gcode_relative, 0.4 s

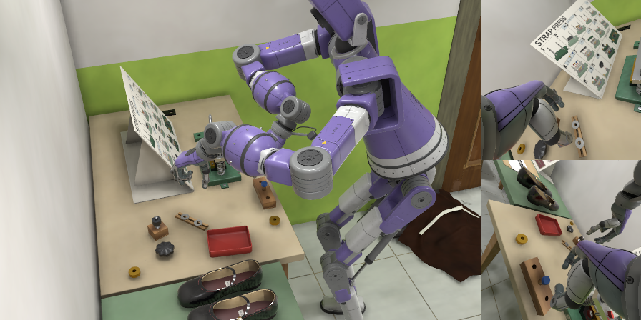R 332 112 89, 18 -18 -97, 71 70 0, 19, tips 17 23 106, 17 71 107, 7 43 74, -10 40 66. L 528 219 143, 0 0 -100, -94 35 0, 53, tips 15 -13 124, 24 -80 125, 6 -81 125, -10 -41 66. Base. Camera 335 1490 1155, 4 -80 -59, -100 -2 -3

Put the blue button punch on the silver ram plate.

T1 G91 G1 X-0.9 Y0.5 Z-4.5 A-0.4 B-0.1 C0.3 S19.5
T2 G91 G1 X0.0 Y0.0 Z0.0 A0.0 B0.0 C0.0 S52.9
